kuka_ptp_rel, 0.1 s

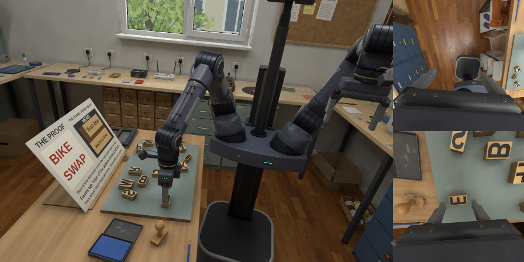R joints -10 48 -31 81 4 51 63, 547 -295 69, 0 0 -100, -97 -24 0, 64. L joints -16 15 0 70 -20 101 13, 443 220 414, 0 0 -100, 0 -100 0, 110. Torso joints 573. Base. Camera 1176 -52 667, -87 -21 -45, -28 96 8

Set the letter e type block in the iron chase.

R: PTP_REL {A1 0.20, A2 0.36, A3 0.10, A4 -0.11, A5 0.09, A6 -0.26, A7 -0.05}
